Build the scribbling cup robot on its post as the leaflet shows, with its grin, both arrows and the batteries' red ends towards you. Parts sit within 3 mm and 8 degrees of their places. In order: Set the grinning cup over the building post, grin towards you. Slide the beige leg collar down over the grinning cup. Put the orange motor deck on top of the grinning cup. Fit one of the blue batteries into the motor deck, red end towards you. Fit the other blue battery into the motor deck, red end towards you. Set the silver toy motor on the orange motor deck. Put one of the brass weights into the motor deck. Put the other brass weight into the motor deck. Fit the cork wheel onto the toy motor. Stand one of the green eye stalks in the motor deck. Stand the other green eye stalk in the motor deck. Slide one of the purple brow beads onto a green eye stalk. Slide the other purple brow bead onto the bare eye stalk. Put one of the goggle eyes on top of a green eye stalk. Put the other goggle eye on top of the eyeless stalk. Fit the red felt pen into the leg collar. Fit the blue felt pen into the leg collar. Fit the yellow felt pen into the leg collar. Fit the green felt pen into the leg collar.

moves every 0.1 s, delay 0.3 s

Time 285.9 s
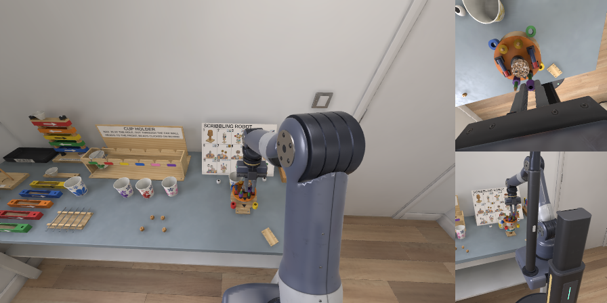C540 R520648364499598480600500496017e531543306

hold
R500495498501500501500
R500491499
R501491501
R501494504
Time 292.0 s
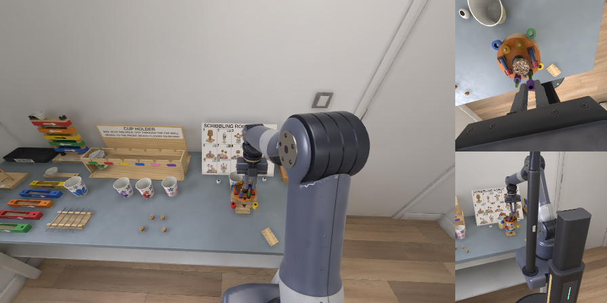C540 R520645365499598481600500496017e531543305

R500500498
R500501496
R500501496
R500501497
R500501498
R501503498
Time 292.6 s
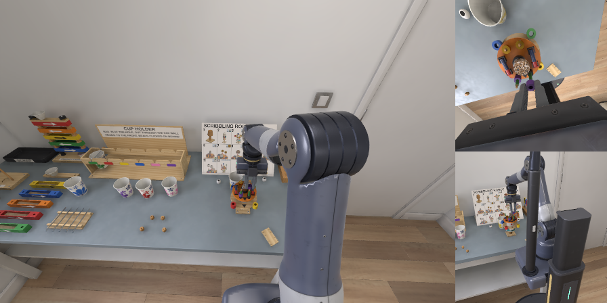C540 R520645364499598481600500496017e531543304

R501505499
R501505499
R500504499
R500504499
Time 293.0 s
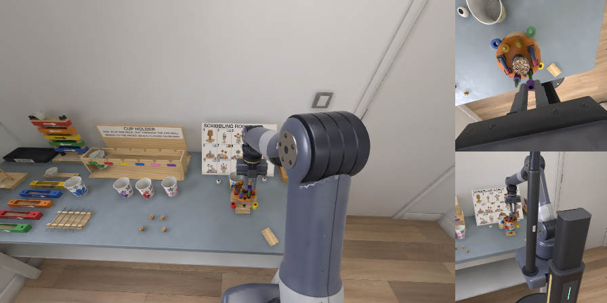C540 R520647364499598481600500496017e531543305

R501503499
R501502500
R500499499
R500499499
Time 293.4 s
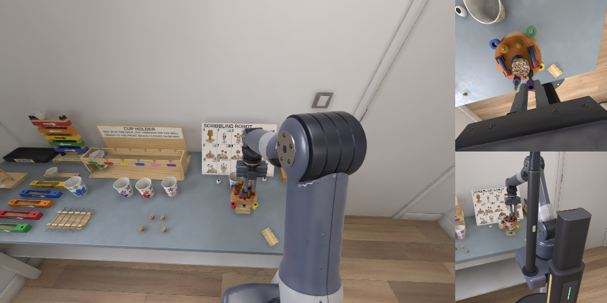C540 R520648364499598480600500496017e531543305

hold
hold
hold
hold
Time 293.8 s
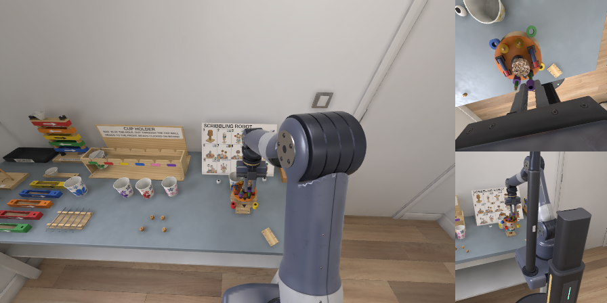C540 R520648364499598481600500496017e531543305

R501495500
R502491500500500501500
R502490502
R501493504
R500496503
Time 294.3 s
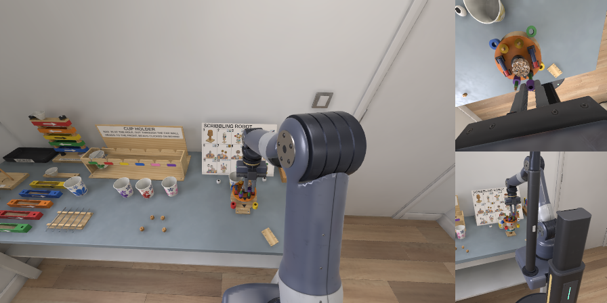C540 R520647364499598481600501496017e531543305

hold
hold
hold
R501500499
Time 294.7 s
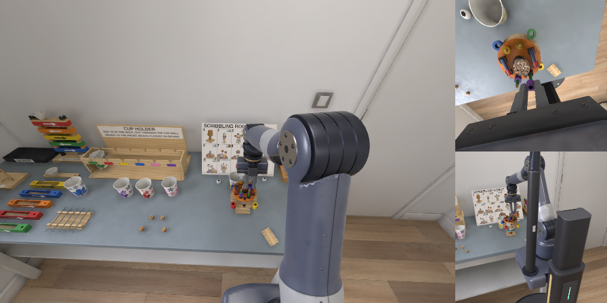C540 R520645365498598480600501496017e532543305

R500501497
R500501495
R500501495
R501502497
R501503499
R501505499
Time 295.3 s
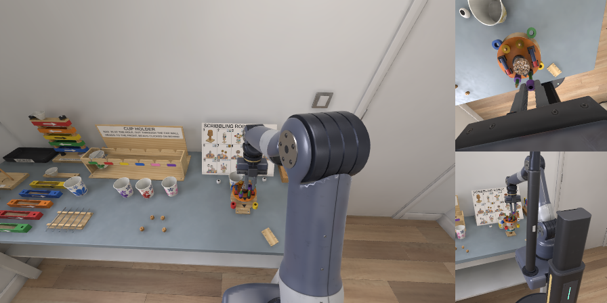C540 R520645364498598480600501496017e532543304

R500505499
R500505499
R501503500
R501503500
